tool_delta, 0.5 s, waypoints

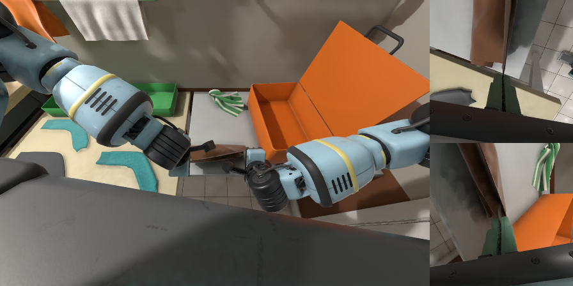R 116 459 242, -1 66 75, -2 -75 66, 3. L -96 445 216, -1 95 32, 1 32 -95, 2. Base. Head 9 57. Camera 1308, 0 84 54, 100 0 0

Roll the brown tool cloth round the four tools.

R500467520483500500497 L500524545516500500498 B500500500 E500500
